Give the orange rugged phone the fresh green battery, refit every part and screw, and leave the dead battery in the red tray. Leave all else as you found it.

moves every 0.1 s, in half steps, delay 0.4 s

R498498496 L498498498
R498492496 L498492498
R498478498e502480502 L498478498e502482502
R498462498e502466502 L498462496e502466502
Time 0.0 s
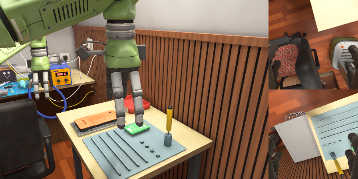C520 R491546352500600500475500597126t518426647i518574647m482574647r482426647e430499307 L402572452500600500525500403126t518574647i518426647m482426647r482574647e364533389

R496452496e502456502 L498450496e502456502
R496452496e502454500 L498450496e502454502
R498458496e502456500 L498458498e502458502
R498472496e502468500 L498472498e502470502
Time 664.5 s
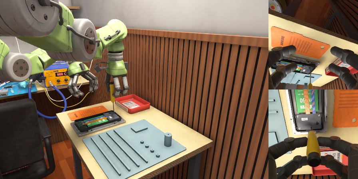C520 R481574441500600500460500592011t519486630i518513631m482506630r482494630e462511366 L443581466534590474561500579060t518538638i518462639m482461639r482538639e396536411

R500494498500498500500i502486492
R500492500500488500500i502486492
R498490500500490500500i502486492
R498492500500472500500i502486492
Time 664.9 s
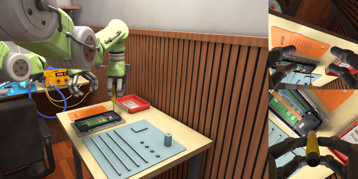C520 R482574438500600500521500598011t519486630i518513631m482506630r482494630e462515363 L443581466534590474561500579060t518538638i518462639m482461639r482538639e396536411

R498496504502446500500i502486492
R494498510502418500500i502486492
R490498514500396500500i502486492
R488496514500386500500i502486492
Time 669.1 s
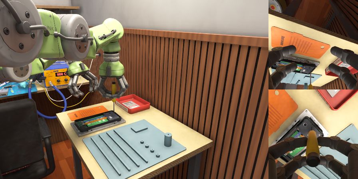C520 R478573433500600500599500484011t519486630i518513631m482506630r482494630e460509358 L443581466534590474561500579060t518538638i518462639m482461639r482538639e396537411

Ri502486492
Ri502486492
R498500496500504500500i502486492
R492500496500526500500i502486492
R486500498500552500500i502486492
R482500502500582500500i502486492
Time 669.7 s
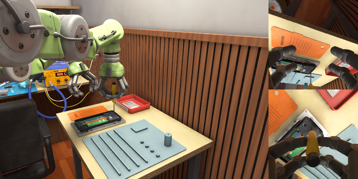C520 R478574433500600500599500484011t519486630i518513631m482506630r482494630e460509358 L443581466534590474561500579060t518538638i518462639m482461639r482538639e396537411

R482500506500606500500i502486492
R484500510500616500500i502486492
R486500512500618500500i502486492
R490500514500618500500i502486492
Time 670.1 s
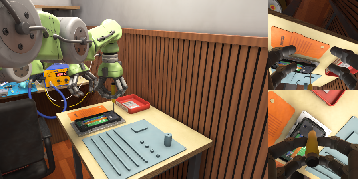C520 R475574433500600500587500450011t519486630i518513631m482506630r482494630e459511357 L443581466534590474561500579060t518538638i518462639m482461639r482538639e396537411

R494500516500618500500i502486492
R498500518500618500500i502486492
R502500516502616500500i502486492
R508500514502618500500i502486492
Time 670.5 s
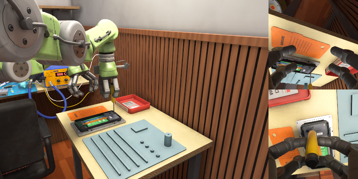C520 R473574436500600500529500404011t519486630i518513631m482506630r482494630e458512359 L443581466534590474561500579060t518538638i518462639m482461639r482538639e396537411

R512500514500618500500i502486492
R514500510500618500500i502486492
R516500506502618500500i502486492
R518500502502618500500i502486492
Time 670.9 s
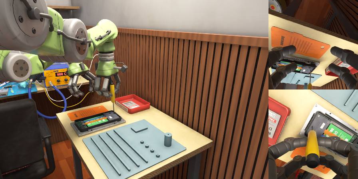C520 R472574440501600500447500415011t519486630i518513631m482506630r482494630e458511363 L443581466534590474561500579060t518538638i518462639m482461639r482538639e396537411

R520500499502618500500i502486492
R520500495500618500500i502486492
R518500490500618500500i502486492
R516500486502618500500i502486492
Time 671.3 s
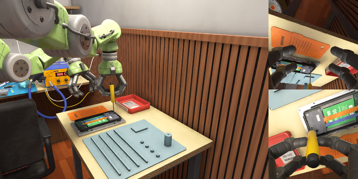C520 R476574443500600500400500497011t519486630i518513631m482506630r482494630e460509367 L443581466534590474561500579060t518538638i518462639m482461639r482538639e396537411

R514500482502616500500i502486492
R513500478500618500500i502486492
R509500478500614500500i502486492
R505500480502596500500i502486492
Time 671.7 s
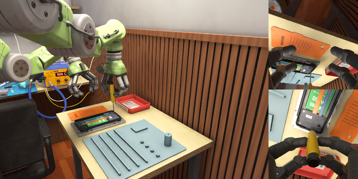C520 R480574442500600499425501566011t519486630i518513631m482506630r482494630e461509367 L443581466534590474561500579060t518538638i518462639m482461639r482538639e396537411

R500500484502570500500i502486492
R500496490500530500500i502486492
R500494498500498500500i502486492
R500492500500488500500i502486492
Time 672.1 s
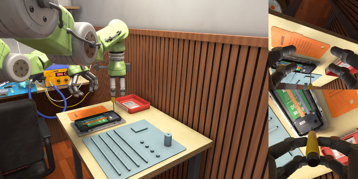C520 R482574439500600500499500600011t519486630i518513631m482506630r482494630e463513364 L443581466534590474561500579060t518538638i518462639m482461639r482538639e396537411

R498492498500490500500i502486492
R498492502500472500500i502486492
R498496506500446500500i502486492
R494496510500418500500i502486492
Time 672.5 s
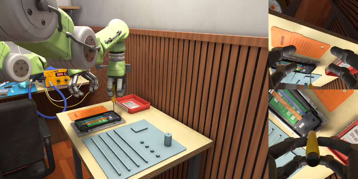C520 R482574438500600500516500599011t519486630i518513631m482506630r482494630e463515363 L443581466534590474561500579060t518538638i518462639m482461639r482538639e396537411

R490498512500396500500i502486492
R486496512502388500500i502486492
R484496510502386500500i502486492
R482498504500386500500i502486492
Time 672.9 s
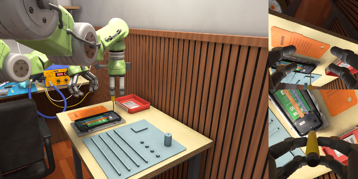C520 R482573439500600499488500599011t519486630i518513631m482506630r482494630e463513364 L443581466534590474561500579060t518538638i518462639m482461639r482538639e396537411

R482496502500384500500i502486492
R480498495500384500500i502486492
R480498493502384500500i502486492
R482498488500384500500i502486492
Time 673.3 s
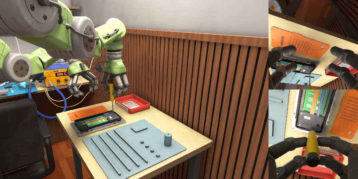C520 R479573442500600500419500559011t519486630i518513631m482506630r482494630e461510366 L443581466534590474561500579060t518538638i518462639m482461639r482538639e396537411

R484496486500384500500i502486492
R486498482500386500500i502486492
R489498480500386500500i502486492
R493498478500384500500i502486492
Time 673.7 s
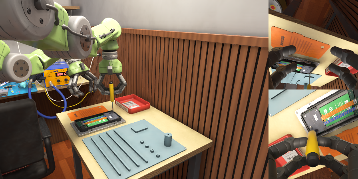C520 R475573442500600500402500478011t519486630i518513631m482506630r482494630e459509366 L443581466534590474561500579060t518538638i518462639m482461639r482538639e396537411

R497498478500384500500i502486492
R503498478500384500500i502486492
R507496478500384500500i502486492
R511496480500386500500i502486492
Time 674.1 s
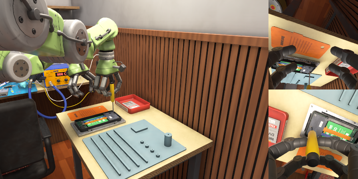C520 R472573439500600500451500413011t519486630i518513631m482506630r482494630e458511363 L443581466534590474561500579060t518538638i518462639m482461639r482538639e396537411

R512498482500386500500i502486492
R516498484500384500500i502486492
R518498488500388500500i502486492
R514498492500406500500i502486492
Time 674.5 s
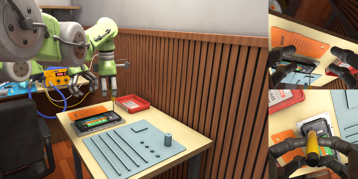C520 R473572435500600500534500406011t519486630i518513631m482506630r482494630e457513359 L443581466534590474561500579060t518538638i518462639m482461639r482538639e396537411

R510498496500430500500i503487492e506480504 Le502500502
R506498498500460500500i503487492
Ri503486492
Ri503486492
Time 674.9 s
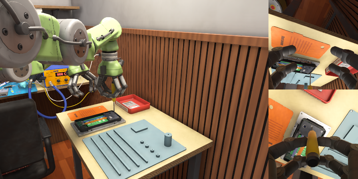C520 R476572433500600500592500460011t519486630i518513631m482506630r482494630e459511357 L443581466534590474561500579060t518538638i518462639m482461639r482538639e396537411

R500498496i503486492
Ri503487492
Ri503487492
Ri503486492
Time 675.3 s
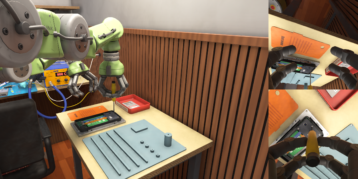C520 R477572433500600500599500484011t519486630i518513631m482506630r482494630e459509357 L443581466534590474561500579060t518538638i518462639m482461639r482538639e396537411

Ri503486492
Ri503487492
Ri503487492
Ri503487492
R500500498i503486492
R500504498i503486492
R498504498i503487492
R498504498i503487492
R500504498i503487492
R500504496i503486492
Ri503486492
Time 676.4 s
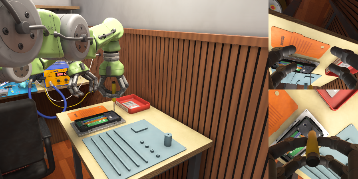C520 R478573433500600500599500484011t519486630i518513631m482506630r482494630e460509357 L443581466534590474561500579060t518538638i518462639m482461639r482538639e396537411

R500500496500498500500i503487493
R500500496i503487493
Ri503487493
R498500496500506500500i503486493
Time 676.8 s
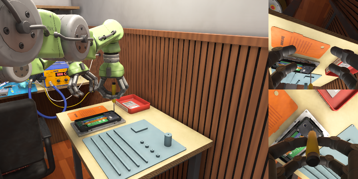C520 R478574433500600500599500484011t519486630i518513631m482506630r482494630e460509358 L443581466534590474561500579060t518538638i518462639m482461639r482538639e396537411

R492500498500528500500i503486493
R486500498500554500500i503487492
R484500500500582500500i503487492
R482500504500604500500i503486493
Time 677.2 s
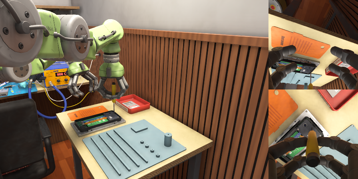C520 R478574433500600500599500485011t519486630i518513631m482506630r482494630e460509357 L443581466534590474561500579060t518538638i518462639m482461639r482538639e396537411

R482500510500616500500i503487493
R486500512500618500500i503487493
R490500514500618500500i503486493
R494500516500618500500i503486493
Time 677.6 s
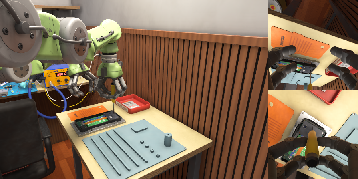C520 R475574433500600500587500450011t519486630i518513631m482506630r482494630e458511357 L443581466534590474561500579060t518538638i518462639m482461639r482538639e396537411

R498500518500618500500i503486493
R502500516502618500500i503486493
R508500514502618500500i503486493
R512500514500618500500i503486492
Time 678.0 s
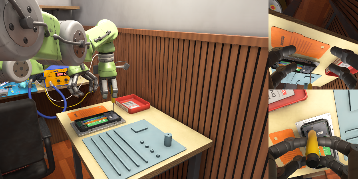C520 R472574436500600500519500402011t519486630i518513631m482506630r482494630e457512360 L443581466534590474561500579060t518538638i518462639m482461639r482538639e396537411

R514500510500618500500i503486492
R516500506502618500500i503486492
R518500502502618500500i503486492
R520500499502618500500i503486492
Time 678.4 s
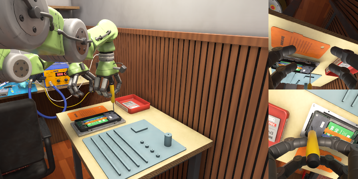C520 R473574440501600500438500422011t519486630i518513631m482506630r482494630e458511364 L443581466534590474561500579060t518538638i518462639m482461639r482538639e396537411

R520500495500618500500i503486492
R518500490500618500500i503486492
R516500486502618500500i503486492
R514500482502618500500i503486492
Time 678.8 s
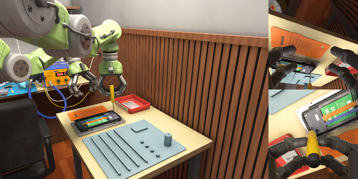C520 R476574443500600500400500497011t519486630i518513631m482506630r482494630e460509367 L443581466534590474561500579060t518538638i518462639m482461639r482538639e396537411

R513500480500618500500i503486492
R509500478500614500500i503486492
R505500480502594500500i503486492
R500500484502570500500i503486493
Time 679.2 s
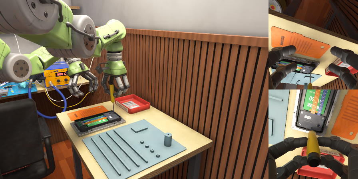C520 R480574442500600500433500574011t519486630i518513631m482506630r482494630e462510367 L443581466534590474561500579060t518538638i518462639m482461639r482538639e396537411

R500496490500532500500i503486492
R500494498500498500500i503486492
R500492500500488500500i503486492
R500492498500490500500i503486492
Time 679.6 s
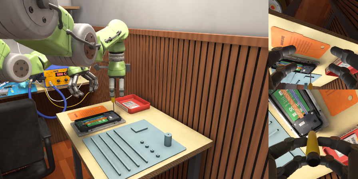C520 R482574438500600500506500600011t519486630i518513631m482506630r482494630e462514363 L443581466534590474561500579060t518538638i518462639m482461639r482538639e396537411

R498492502500472500500i503486492
R496496506500446500500i503486492
R494496510500418500500i503486492
R492498512500396500500i503486492
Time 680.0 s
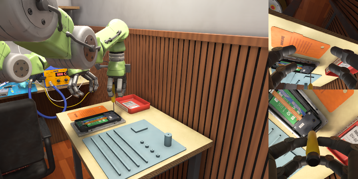C520 R482574438500600500515500599011t519486630i518513631m482506630r482494630e462514363 L443581466534590474561500579060t518538638i518462639m482461639r482538639e396537411

R488496512502386500500i503486492
R484496510502384500500i503486492
R482498504500386500500i503486492
R482496502500386500500i503486492
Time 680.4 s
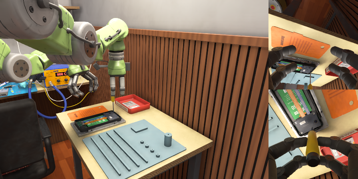C520 R481573440500600499479501598011t519486630i518513631m482506630r482494630e462512365 L443581466534590474561500579060t518538638i518462639m482461639r482538639e396537411

R480498495500384500500i503486492
R480498491500384500500i503486492
R480498487500384500500i503486492
R484496486500386500500i503486492
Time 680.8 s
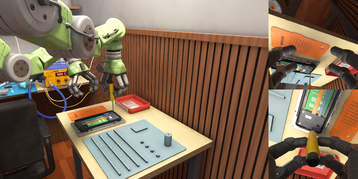C520 R478573442500600500413500550011t519486630i518513631m482506630r482494630e461509367 L443581466534590474561500579060t518538638i518462639m482461639r482538639e396537411

R486496484500386500500i503486492
R489498480500384500500i503486492
R493498478500384500500i503486492
R499498478500384500500i503486492
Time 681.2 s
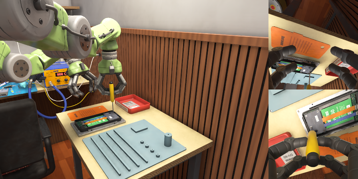C520 R474573442500600499405500468011t519486630i518513631m482506630r482494630e459510366 L443581466534590474561500579060t518538638i518462639m482461639r482538639e396537411

R503496478500384502500i503486492
R505498478500384502500i503486492
R509498480500386500500i503486492
R514498482500386500500i503486492
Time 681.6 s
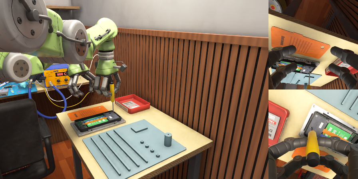C520 R472573438501600500461500408011t519486630i518513631m482506630r482494630e457512362 L443581466534590474561500579060t518538638i518462639m482461639r482538639e396537411

R516498486500384500500i503486492
R516498488500388500500i503486492
R514498492500406500500i503486492
R512498496500428500500i503486492e506482502
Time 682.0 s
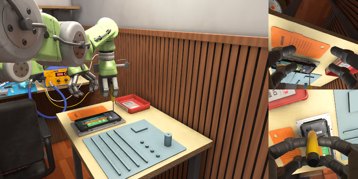C520 R473573435500600500543500410011t519486630i518513631m482506630r482494630e458512358 L443581466534590474561500579060t518538638i518462639m482461639r482538639e396537411

R506496498500460500500i503486492e504486502
R502498496i503486492
Ri503486492
R500498496502500500500i503486492
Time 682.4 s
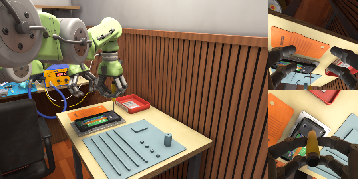C520 R477573433500600500594500467011t519486630i518513631m482506630r482494630e459510357 L443581466534590474561500579060t518538638i518462639m482461639r482538639e396537411

Ri503486492
Ri503486492
Ri503486492
Ri503486492
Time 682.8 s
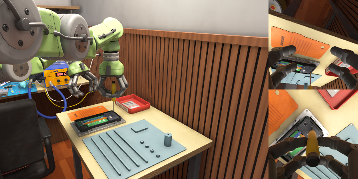C520 R477573433500600500599500484011t519486630i518513631m482506630r482494630e459509357 L443581466534590474561500579060t518538638i518462639m482461639r482538639e396536411

Ri503486492
Ri503486492
Ri503486492
R500502498i503486492
R500504498i503486492
R500504498i503486492
R500504498i503486492
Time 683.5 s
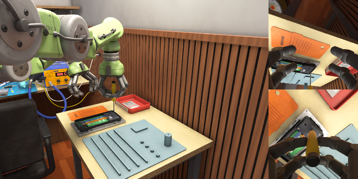C520 R477572433500600500599500485011t519486630i518513631m482506630r482494630e459509357 L443581466534590474561500579060t518538638i518462639m482461639r482538639e396536411

R498504496i503486492
R498504496i503486492
Ri503486492
Ri503486492
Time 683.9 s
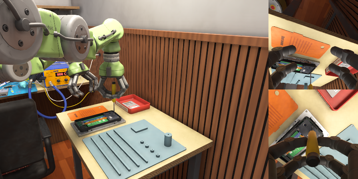C520 R478574433500600500599500485011t519486630i518513631m482506630r482494630e460509357 L443581466534590474561500579060t518538638i518462639m482461639r482538639e396536411

Ri503486492
Ri503486493
R500500496500504500500i503486493
R494500496500524500500i503486493
R488500498500552500500i503486492
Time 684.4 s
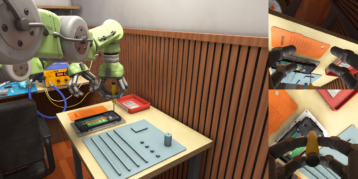C520 R477574433500600501599500485011t519486630i518513631m482506630r482494630e459510357 L443581466534590474561500579060t518538638i518462639m482461639r482538639e396536411

R482500502500580500500i503486492
R482500504500600500500i503486492
R484500508500610500500i503486493
R486500512500614500500i503486493
R490500514500614502500i503486493
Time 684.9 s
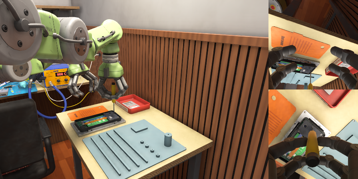C520 R476574433500600501594500467011t519486630i518513631m482506630r482494630e459511357 L443581466534590474561500579060t518538638i518462639m482461639r482538639e396536411

R494500514500612502500i503486493
R498500516500612500500i503486493
R500500516500612500500i503486492
R504500514500612500500i503486492
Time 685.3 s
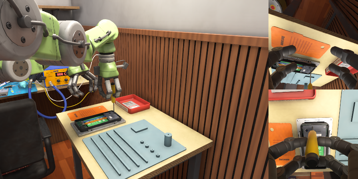C520 R473574435501600500544500410011t519486630i518513631m482506630r482494630e457512359 L443581466534590474561500579060t518538638i518462639m482461639r482538639e396536411

R508500512502610500500i503486492
R510500508502592500500i503486492
R508500504500568500500i503486492
R504496500500528500500i503486492
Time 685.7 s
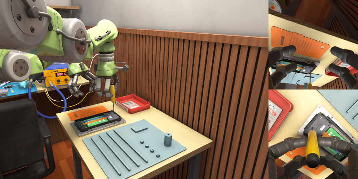C520 R472574440500600500454500411011t519486630i518513631m482506630r482494630e458510364 L443581466534590474561500579060t518538638i518462639m482461639r482538639e396536411

R500492496502496500500i503486492
R498486496502488500500i503486492
R498482496500490500500i503486492
R492484494500474500500i503486492
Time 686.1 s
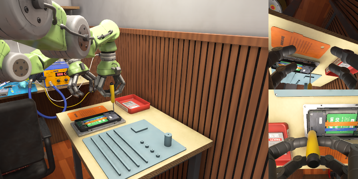C520 R474574442500600499412500452011t519486630i518513631m482506630r482494630e459509366 L443581466534590474561500579060t518538638i518462639m482461639r482538639e396536411

R488492490500450500500i503486492
R484498484500424500500i503486492
R481498479500404502500i503486492
R481498479500394500500i503486492
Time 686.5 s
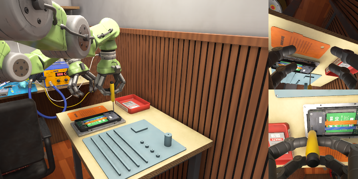C520 R474572442500600500415500447011t519486630i518513631m482506630r482494630e459509366 L443581466534590474561500579060t518538638i518462639m482461639r482538639e396536411

R485498480500392500500i503486492
R491500478500394500500i503486492
R495498480500392500500i503486492
R496498482500392500500i503486492
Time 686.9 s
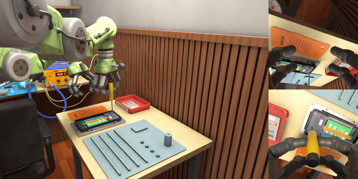C520 R471572439500600500453500412011t519486630i518513631m482506630r482494630e457511363 L443581466534590474561500579060t518538638i518462639m482461639r482538639e396536411

R498498484500392500500i503486492
R500500486500392500500i503486492
R502498490500394500500i503486492e502482496 Le502500502
R504498492500394500500i503486492
